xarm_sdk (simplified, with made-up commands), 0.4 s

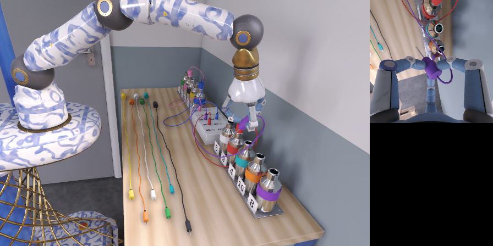R 649 -275 257, 24 8 -97, 75 -65 13, 26, tips 0 -22 131, 19 9 131, -18 10 131. Base. Camera 317 -791 559, 25 85 -47, 97 -25 6
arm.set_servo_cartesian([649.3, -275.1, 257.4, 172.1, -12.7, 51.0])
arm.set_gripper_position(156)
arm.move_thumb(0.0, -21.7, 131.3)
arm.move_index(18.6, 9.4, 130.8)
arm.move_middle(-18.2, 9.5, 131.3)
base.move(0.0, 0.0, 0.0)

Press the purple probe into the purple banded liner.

arm.set_servo_cartesian([678.2, -345.4, 257.6, 153.8, -6.1, 69.3])
arm.set_gripper_position(67)
arm.move_thumb(0.0, -19.9, 130.9)
arm.move_index(8.7, 7.3, 125.2)
arm.move_middle(-8.3, 7.4, 126.2)
base.move(0.0, 0.2, 0.0)
